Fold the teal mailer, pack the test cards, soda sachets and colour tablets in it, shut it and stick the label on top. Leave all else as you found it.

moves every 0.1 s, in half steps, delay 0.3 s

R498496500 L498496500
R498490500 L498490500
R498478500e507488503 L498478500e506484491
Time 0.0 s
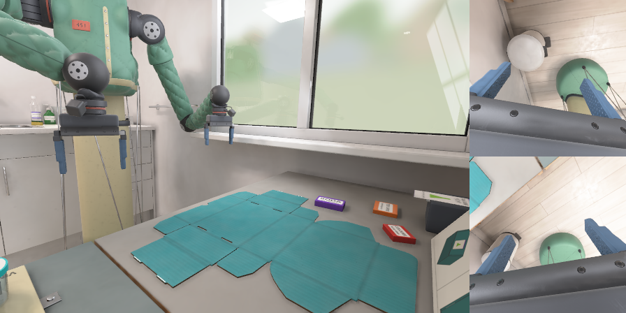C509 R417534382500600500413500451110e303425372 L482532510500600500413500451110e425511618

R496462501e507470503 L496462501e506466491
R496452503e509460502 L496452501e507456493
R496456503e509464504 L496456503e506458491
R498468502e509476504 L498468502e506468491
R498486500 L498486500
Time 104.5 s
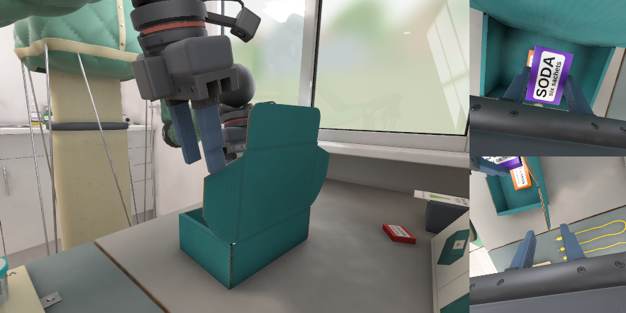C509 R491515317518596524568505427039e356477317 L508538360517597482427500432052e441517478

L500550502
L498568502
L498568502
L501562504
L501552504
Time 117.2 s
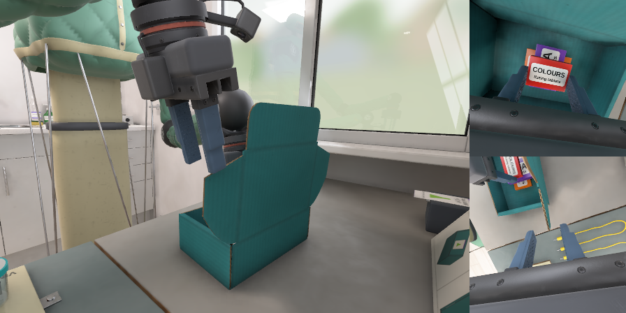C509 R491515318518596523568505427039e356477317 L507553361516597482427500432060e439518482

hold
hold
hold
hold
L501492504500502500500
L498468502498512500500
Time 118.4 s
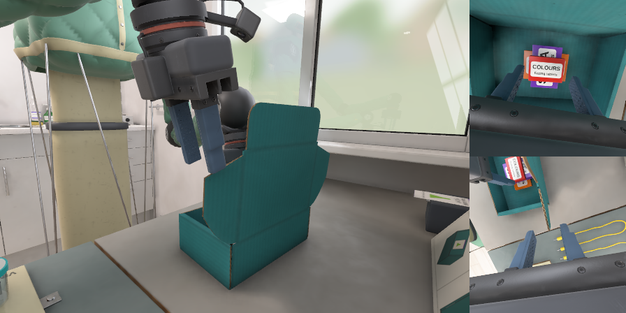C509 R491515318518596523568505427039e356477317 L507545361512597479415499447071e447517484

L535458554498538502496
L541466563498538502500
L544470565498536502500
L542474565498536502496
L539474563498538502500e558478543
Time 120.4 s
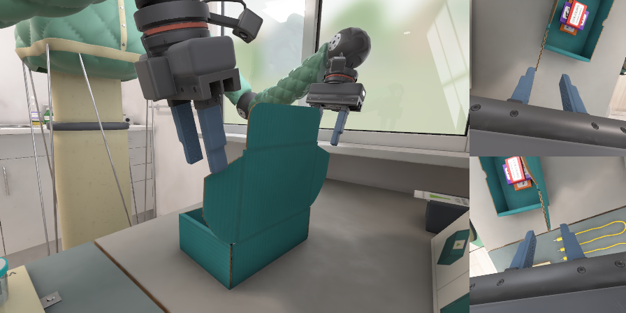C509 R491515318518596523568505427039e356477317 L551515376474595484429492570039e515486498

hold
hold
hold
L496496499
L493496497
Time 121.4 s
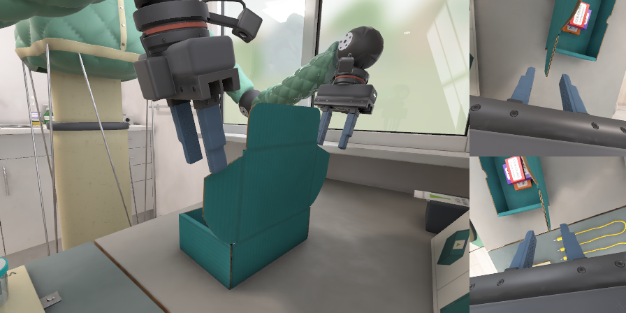C509 R491515318518596523568505427039e356477317 L552515374474595485431492572039e516485496

R509556514 L482556491
R508544511502500502500 L486544493
R502524508 L489524496
L494506499
hold
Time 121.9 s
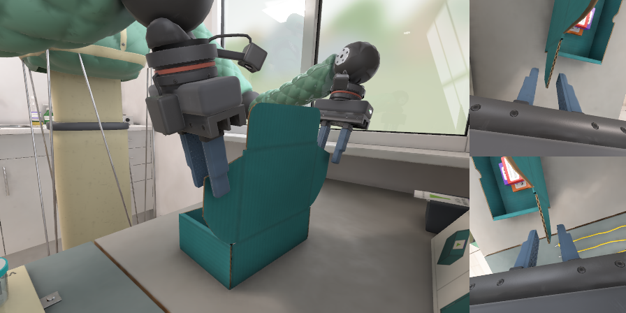C509 R494525320516595525568507427030e358480320 L549525372473595486433492574029e513488495

R498496500500500500470 L496496501500500498470
hold
hold
hold
R496496503500504498500 L498496502498498500500
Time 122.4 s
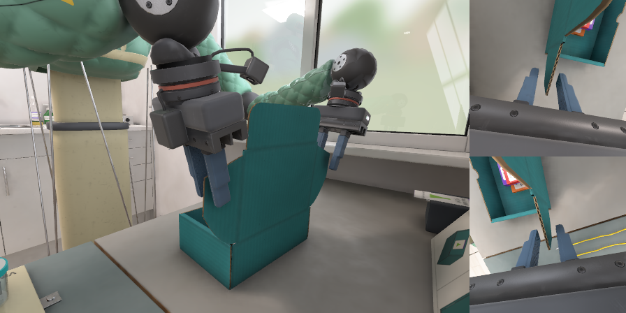C509 R494527321516595525568508427005e359480320 L549527372474595486433493574013e513488496

R491496508495516497500 L493496506497486496500
R486496513493528495500 L488496511495474495500
R483496516493534493500 L484496511494470493500
R483498516493536493500 L483496508493468493500e466524513
R484498513494536493500 L487498505493470493500e465524507
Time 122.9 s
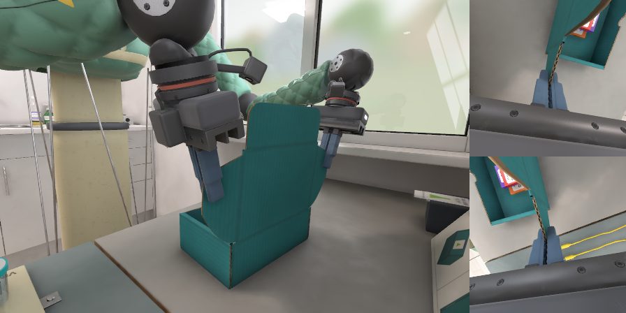C509 R493527322520596521560504420002e355482322 L548526373477596482426495567002e511490499

R486500513494536493500 L488500500493470495500
R489500515494536493500 L490500500493472495500
R491500514494538493500 L491500498493472495500
R491500516494538493500 L491500498491474496500
R491500516494536493500 L491500498491474496500
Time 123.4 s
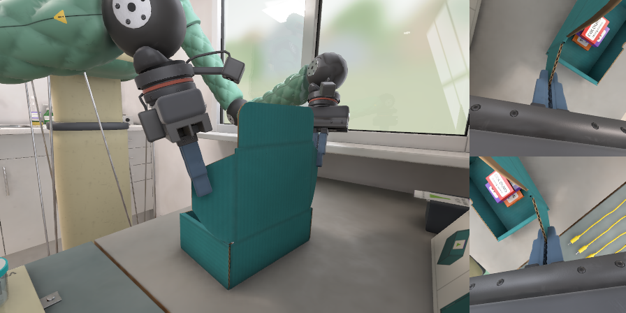C509 R489527326530595506531496405002e347489328 L545527374489595471411503545002e502496505

R493502516496536491500 L491500496491474496500
R493502516496536491500 L491502494491474498500
R495500513496536491500 L490502492489476498500
R497502515496536491500 L492502491489476498500
R499504516496536491500 L492502491489474498500
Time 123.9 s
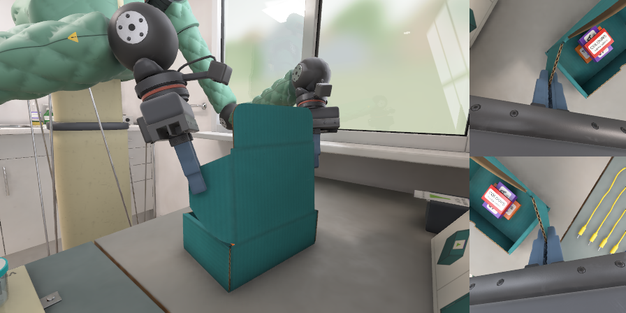C509 R488527330536593491497491400002e343496337 L543527373500593463403509522002e493501507

R499502516496536491500 L491502494489476498500
R499502516496536491500 L490502492490476500500
R501504516496536489500 L490504492488476500500
R501504516496534489500 L490504492488476500500e454522483
R503502514496534489500 L490504492488474500500
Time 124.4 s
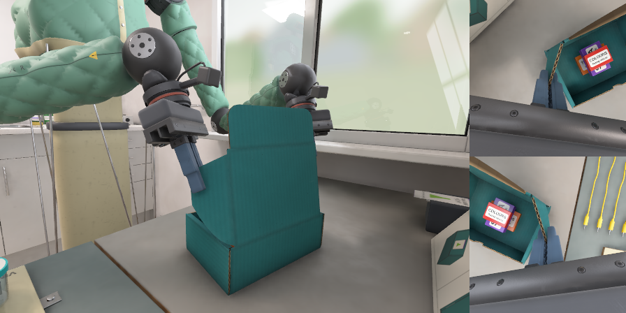C509 R488529334537589475464489407002e343503350 L541529371510589456401511499002e484506507

R503504514498536488500 L488504490488474500500
R505504513498534488500 L488504492488474500500
R505504515497534486500 L488504492486472503500
R507504515497534486500 L486504493484472503500
R507504515497534486500e524516550 L487504495484470503500
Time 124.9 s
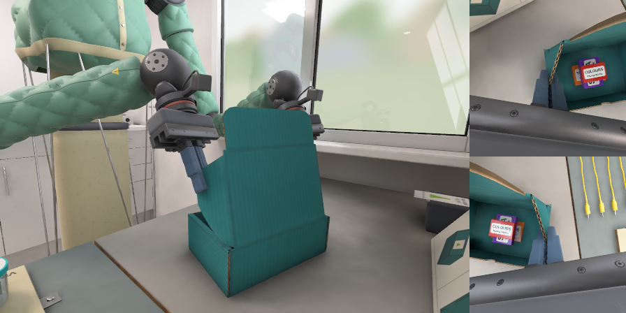C509 R489530337536585461436492424002e346510364 L539530369520585451403509476002e471511505

R507504515497534484500e522512549 L485504495484470503500
R505506515494530483500 L483508497482472502500
R501510516488524480500 L482512502477476499500
R495518515480514480500 L483518508472486491500
R491522516472504481500 L486522513468496484500
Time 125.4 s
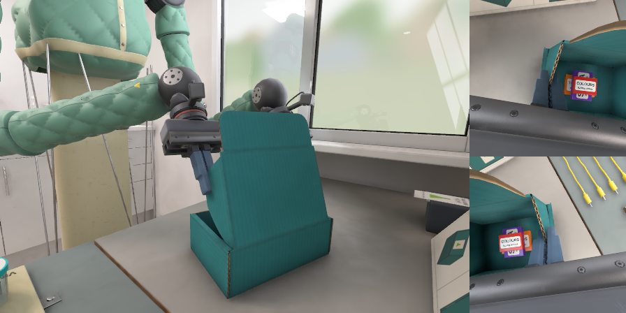C509 R491532341532578447415500447002e350514378 L536532368531579447413501450002e453516502

R488524513468496482500 L489526515469502478500
R490522510471494486500 L493524514471506477512
R493514506480496492500 L496518509480506482500
R496504503 L499508504485504487500
L500502498481502486500
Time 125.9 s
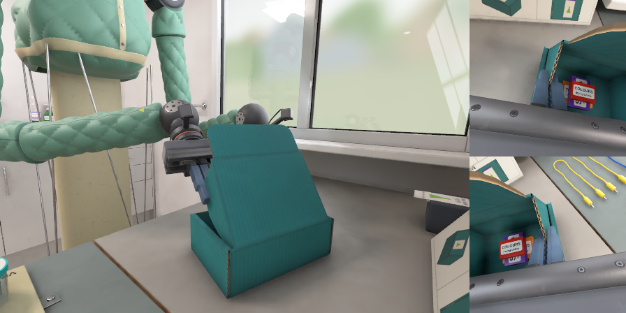C509 R489538344542557429413502450002e341516384 L534538371543557430415498447002e440517513

R498498500500500498500 L500502498474502483500
L498502498470500482500
L498502498469500480486
L498500498469500480500
R498496500500500500520 L498502498472500481500
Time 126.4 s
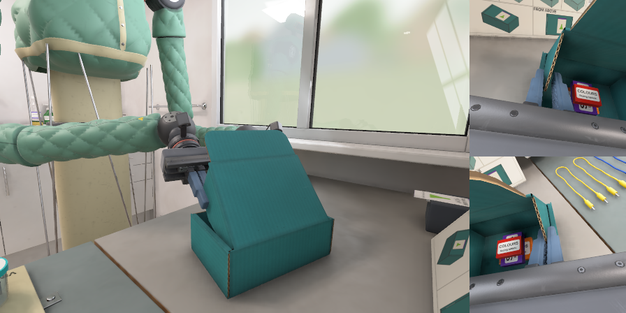C509 R489539345543555428414501449002e340516384 L534540371548536420414500449014e438516520

L498500500482500489500
L498500500
hold
hold
hold
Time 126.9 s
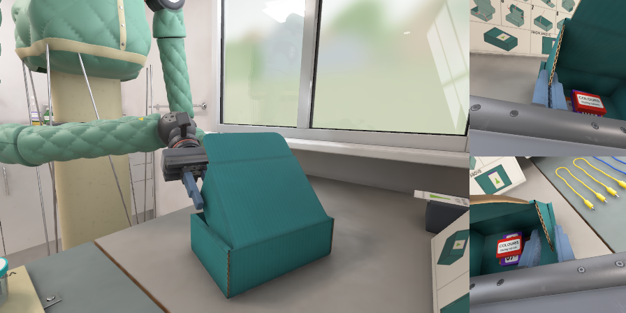C509 R489539345543555428414501450022e340516384 L534541371551514415414500448002e439515523

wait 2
R483484516500494502500e487498488
R470468531501488506500e472496481
R463458530503478514500
R465456519502472518500
R468456504502468520500
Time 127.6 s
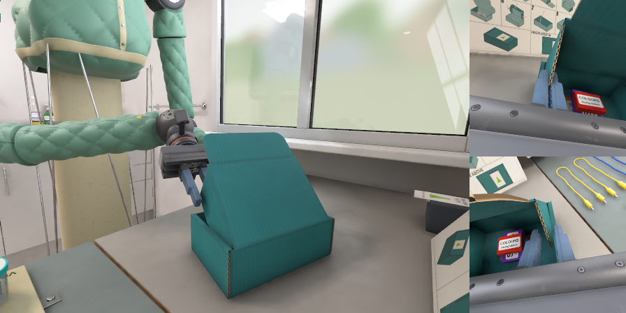C509 R486536348545556430416500446022e336515383 L534541371551514415414500449002e439516523

R468454494504468520500
R471452488504468520500e474470413
R472452485502466520503
R480450480502466520500
R491452475504468520508
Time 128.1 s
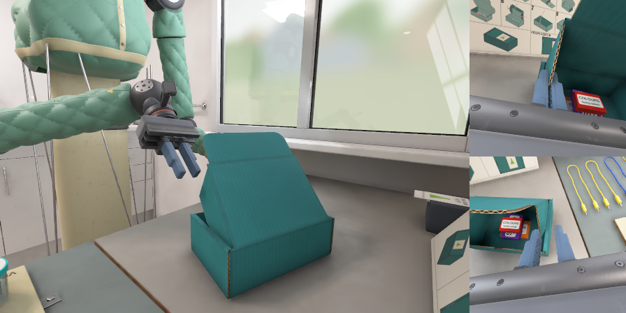C509 R478525349552566445435488425022e327510367 L534541371551515415414500448002e440516523

R506458470504468520500
R520464467504468522508
R528466468504468520500
R530468467502466520508
R530470467502466520500
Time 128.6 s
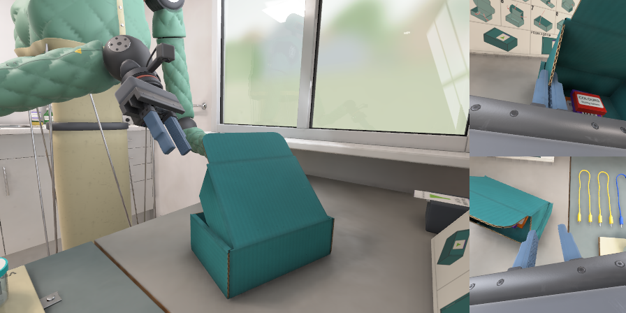C509 R478514343552577463463481409041e328500345 L534541370551514415414500449002e440516523

R533470471504468520508
R537474480504468520500
R544480493502468520508
R548488513502468522500
R547498529504468520503
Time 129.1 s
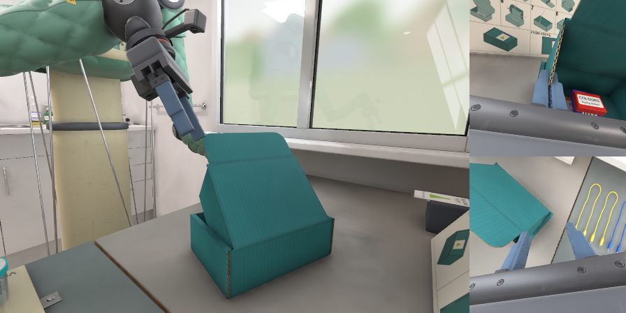C509 R487507335546586480495480402057e340489328 L534541370551514415414500449002e439516523

R544502538504468520500
R541504539502468520500
R543504540502466520500
R541506539504468520500
R536504536504470518500
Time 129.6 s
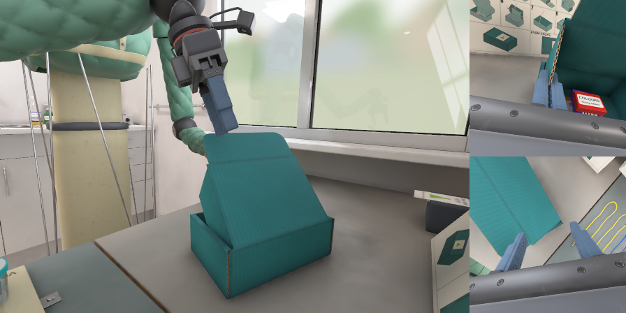C509 R499507341533594494528485405068e360482323 L534541370551514415414500449002e439516523

R533502532503474516500
R519500521502484510500
hold
hold
hold
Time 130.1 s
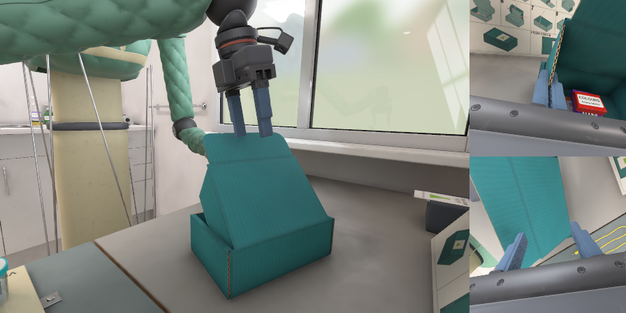C509 R509509349519598503551493415068e377477323 L534541370551514415414500449002e439516523

hold
R493508507498500500500
R487518515496500499500
R484524522493500497500
R482524522493500493500
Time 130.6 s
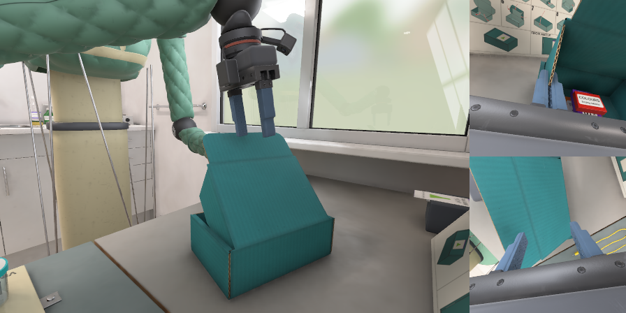C509 R508509349519598503552493415068e377478323 L534541371551514415414500448002e439516523

R484528522491500494500
R486534519491500494500
R491540514491500494500
R493544507488500492491
R496542501488500492500
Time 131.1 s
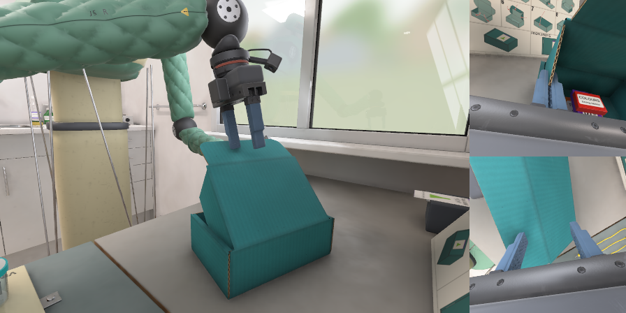C509 R505516355522597496551485416068e372481325 L534541371551513415414500448002e439515523

R501538494488500492488
R502534489491500494500
R505528487491500494495
R507524484491500496500
R507516484493500495490
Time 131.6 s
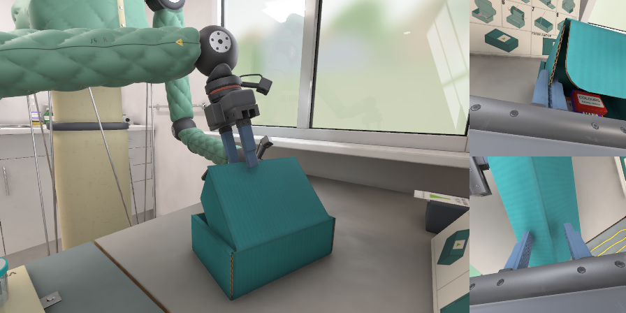C509 R505525355528595487550474417050e369484327 L534541371552513416415501448002e438516522

R505510485
R502510489 L496494501496502501518
hold
hold
hold
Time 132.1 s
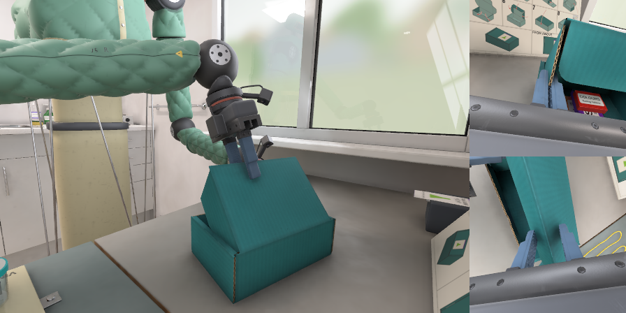C509 R507529352531594483550469419036e369484328 L535541371552515416415501447002e437516522

L495496505
L484494524
R498504498498500498500 L473490546
R493512506488500492500 L461486569
R488520513477500486500 L459480578498498500500
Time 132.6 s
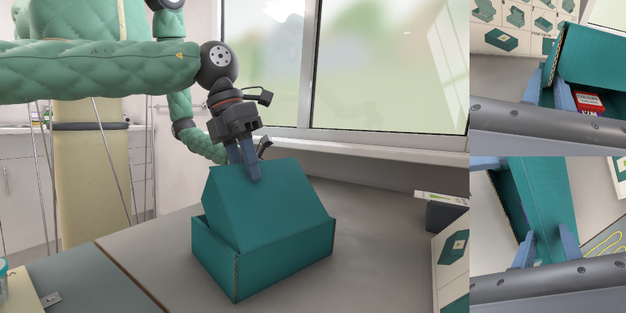C509 R507529352531594483549469419036e369484328 L533540372551514415415500448020e438515525

R487526515472500483500 L484460562492494510500
R488526513472500481500 L516438540486490519500
R490528510472500481500e484514511 L537424529481486526500
R492530510472500481500 L543420530479486529500
R493530507472500481500 L553428532479486529500
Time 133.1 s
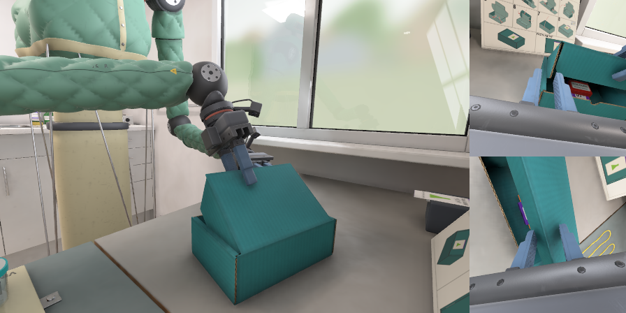C509 R505534354541585466545449426037e364488330 L529532388554513417417491445020e429512538

R492528510476500484506 L566444534479484529503
R490514512496500499500 L579474529479484529500
R491502514519500512519 L586502523479484529506
R491496514530500518500 L590520522479484529500
R486500519533500520516 L588528519479484529503
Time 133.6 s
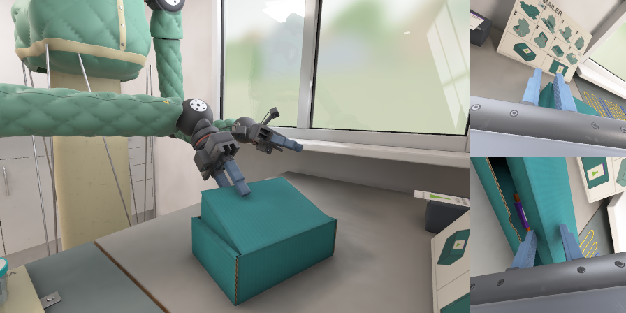C509 R503541357550572451538432438043e361491334 L545518396561514422432459440023e426514532

R482506524533500520500 L588532521479484529500
R484510524530500518504 L586530521479484529503
R485518517526498517500e512496498 L588530521479484529500e539508441
R490522510521498514500 L588532519479484529504e541506439
R495522503516500509500 L585532517479486529500e543504438
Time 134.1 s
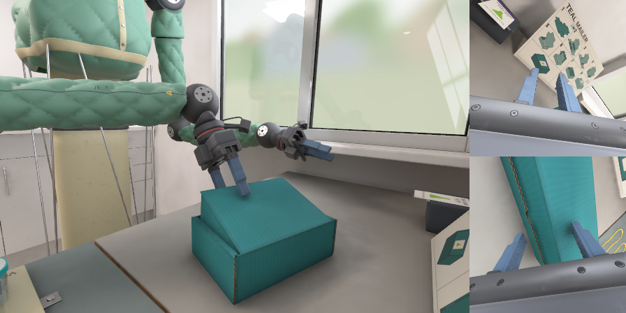C509 R500543362536590474547458422077e362491334 L570525401567517428455432442032e435516522

R496524503514502507500 L587530517479484529500e546502437
R496526501509500506500 L585530517481484528500e548500437
R496524501507500503500 L582528520481486528500e548498437
R496516499 L567522517484488524500e542496447
R496500499 L549516512488490519500e536496456
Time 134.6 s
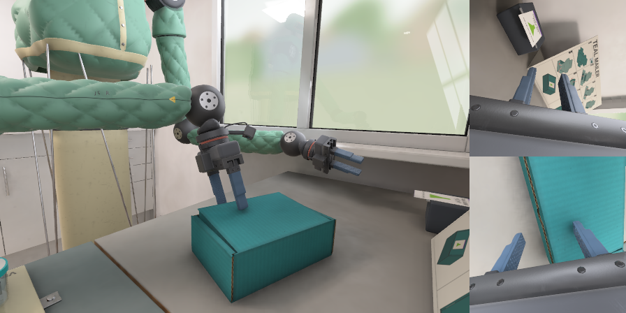C509 R499549364528595487551474418076e363491335 L594535406572522434483414453036e446517508

R495474495500502502500 L526506507494494509500e523498471
R496446489502506502500
R496440482504518499500
R494458479505530497495 L496496501
R493472475505536497500
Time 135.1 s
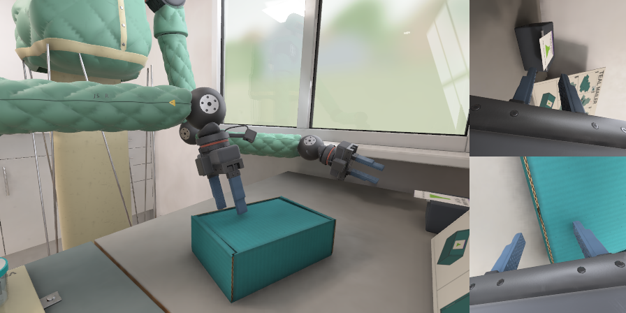C509 R499546363527596488549476416076e363490333 L605539408573526436498408461036e452516501

R492478469506538499488
R491482467506538499500
R491484465505538497493
R491484465505538497500
R491484465505538497492
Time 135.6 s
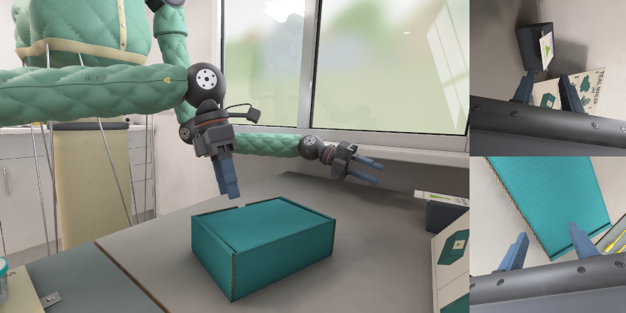C509 R498538355525596485520480404063e361493336 L605539408573526436498408460036e452516501

R491484465505538497500
R491484465505540497492
R491484467505538497500
R491484467505536497492
R491484465505538497500e508504509
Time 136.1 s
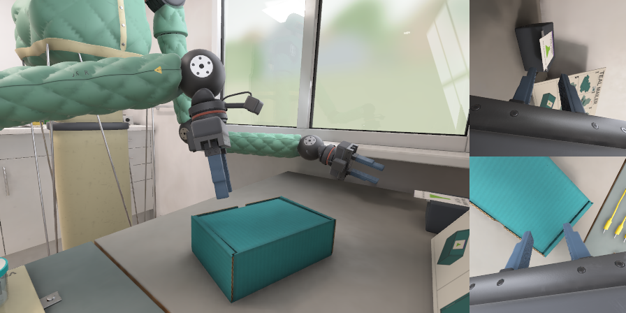C509 R496535346521596482485485402040e359496340 L605539408573526436498408460036e452516501

R491484465505538497493
R491484465505538497500
R489484466506538499495
R489486466506538499500
R491484465505538497500
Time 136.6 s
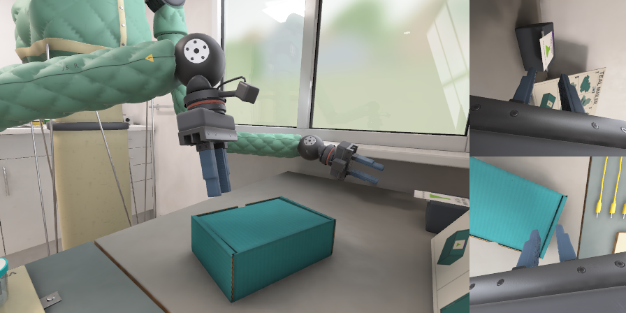C509 R494531337518597481452491413025e360498343 L605539408573526436498408460036e452516501

R491484465505538497500
R491484467505538497500
R491484467505538497500
R492484469505536497500
R492490481504522499500
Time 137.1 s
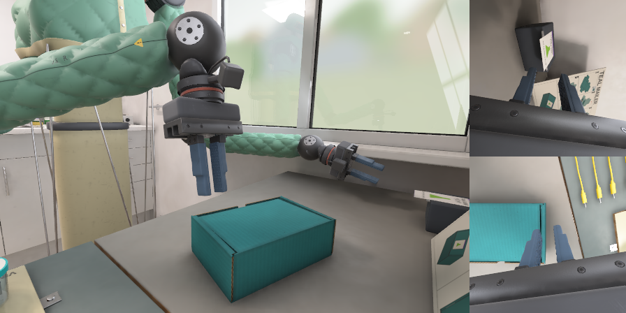C509 R492528328513597481425497434020e361500348 L605539408573526436498408460036e452516501

hold
hold
hold
hold
hold
R498496498 L498496500
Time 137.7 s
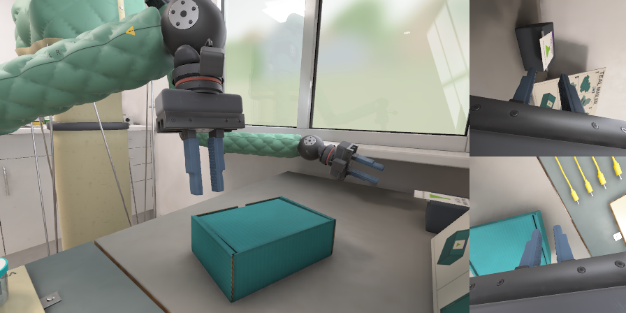C509 R491526324511598482415500447020e363501350 L605539408573526436498408460036e452516501

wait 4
L500496498500500502500
L501496496499500504500e518496498
L503498493497498505500e526494507
L506502491495496507500e531492510
L507502486494496509500e537492509
L507502486494496509500e541490512
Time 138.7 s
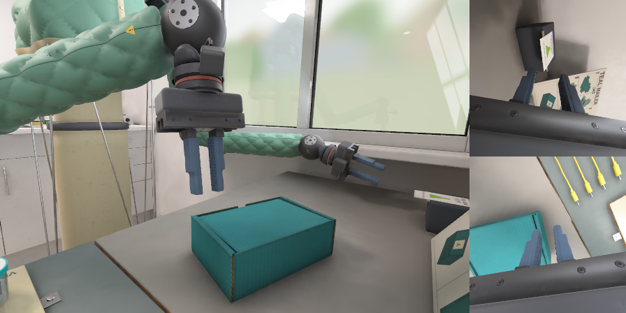C509 R491526324511598482415500447020e363501350 L606539408572527436500408461036e454516502

R496496501 L510502488494496511500e544488514
L509504486494494511500e548486515
L512504487494494511500e551484518
L510506490492494512500e551484518
L511504492492494510500e551482518
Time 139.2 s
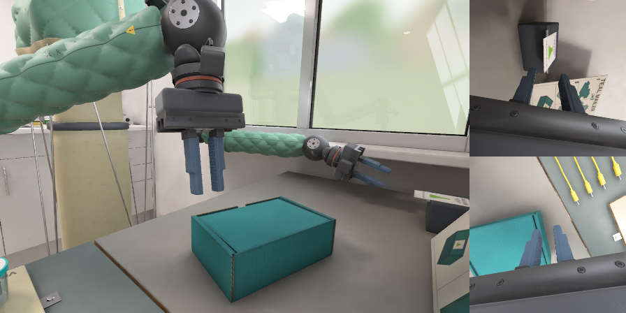C509 R491526324511598482415500447020e363501350 L608541404572531438510407466036e462514506

L509506496492494510500e546482517
L507506496491494508500e544482514
L507504496493496507500e541482512
L506502499495496507500e538484509
L506500501495496505500e534486507
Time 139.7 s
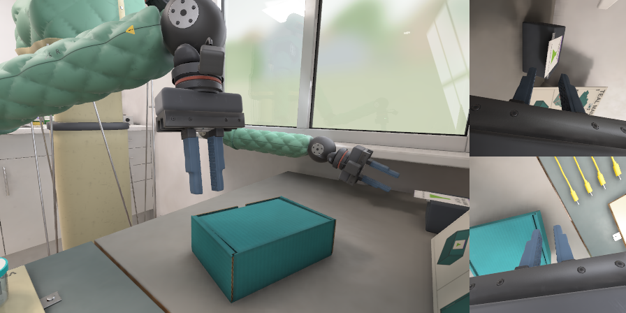C509 R491526324511598482415500447020e363501350 L612544402573533440521406473036e472510512

L502502500496498503500
hold
L498496498498500500500
hold
hold
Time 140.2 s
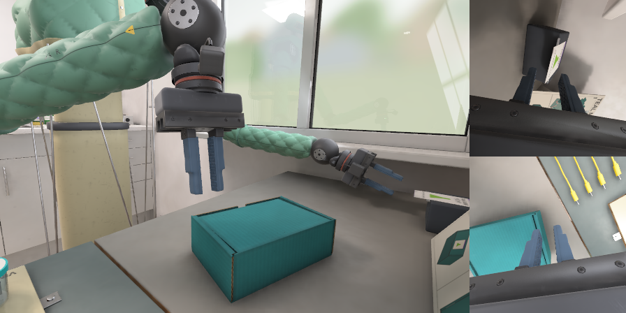C509 R491526324511598482415500447020e363501350 L614545402573534441526406478036e477508515

L512502489e529490482
L526508478500500500497
L537510472
L535508470500500500491
L530502476
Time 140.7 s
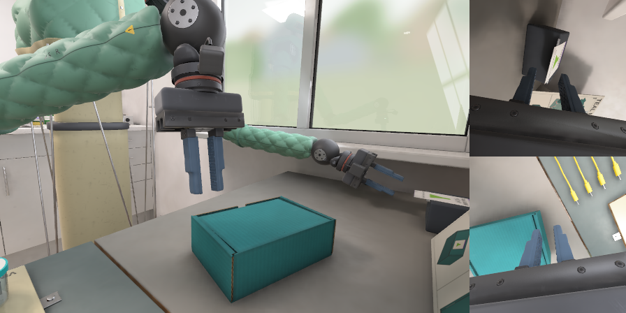C509 R491526324511598482415500447020e363501350 L616546400573534441526406479036e481506513

L523498481
L510494490
hold
hold
L498496500500500500474
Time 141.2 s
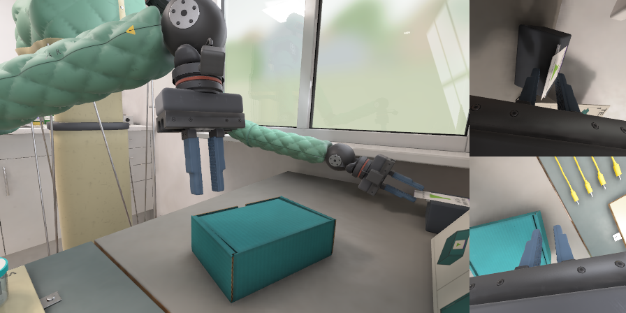C509 R491526324511598482415500447020e363501350 L624548394573534441526406479026e488504506

hold
hold
hold
R498498500
hold
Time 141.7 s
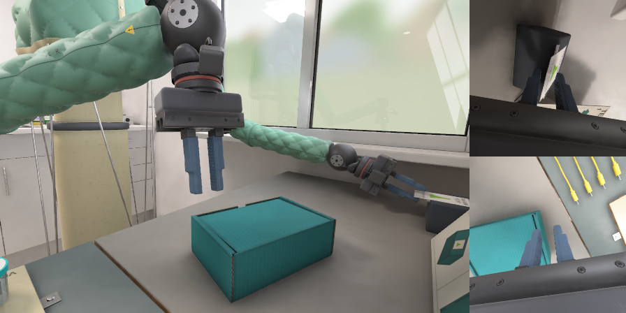C509 R491526324511598482415500447020e363501350 L624548394573534441526406479005e488504506

hold
hold
L496508501
L496486501
L494460501
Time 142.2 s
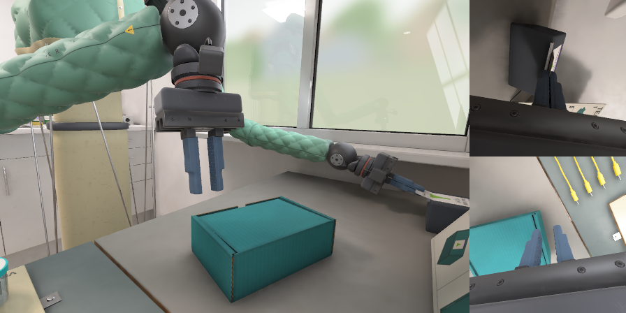C509 R491526324511598482415500447020e363501350 L624546394574531440524405480000e488504505

L487430505
L475418507e495500517
L449422498e476510511
L423434485e453522499
L401464473500502500500e436530488
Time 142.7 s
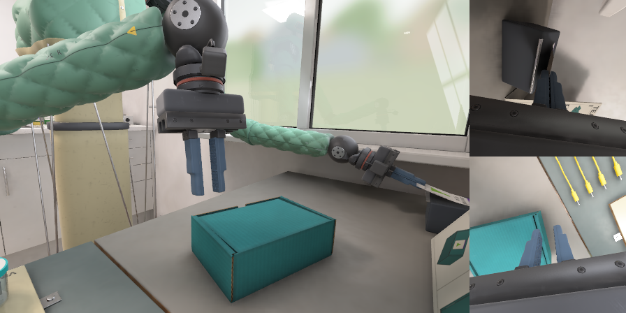C509 R491526324511598482415500447020e363501350 L623538394573534441526406479000e486505509

L395488466500504500500e434528485
L390500461500508500500e435524491
L390500463500510500500e442518495
L390500463500510500500e445516499
L388500462500510498500e445516499
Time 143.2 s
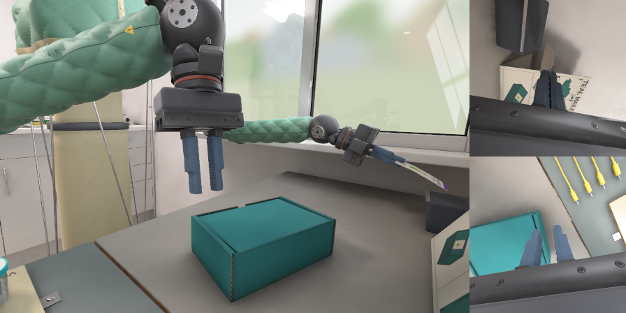C509 R491526324511598482415500447020e363501350 L601527389572534439526406478000e468511510

L388500462500510498500e447514499
L390500463500510500500
L390500463500510500500
L388502462500510500500
L392500463500510500500e451508498
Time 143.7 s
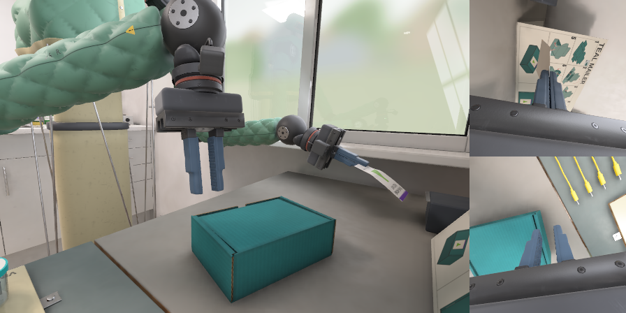C509 R491526324511598482415500447020e363501350 L572528379566534433524406475000e452516512

L390500463500512500500
L389498465498512500500
L388500463498510500500
L390500463500510500500
L392500463500510500500e453500491
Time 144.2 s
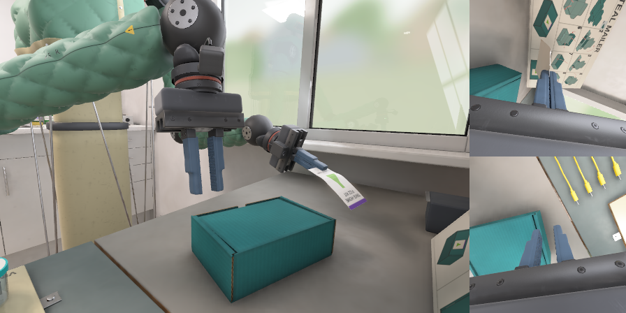C509 R491526324511598482415500447020e363501350 L544529370559535427522406473000e435518513

L397502466500510500500
L406500470500510500500
L424498477500508500500
L442500483500506500500
L465500491
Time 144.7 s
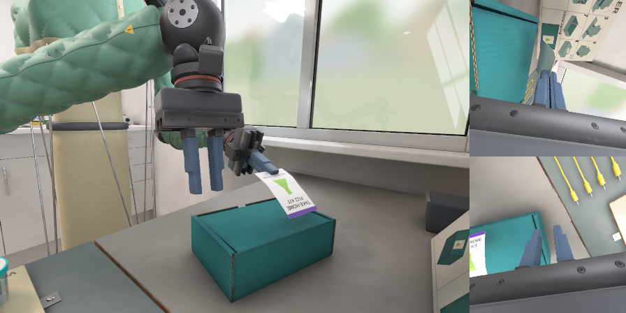C509 R491526324511598482415500447020e363501350 L516529361553534422519406471000e420518511

hold
hold
hold
hold
hold
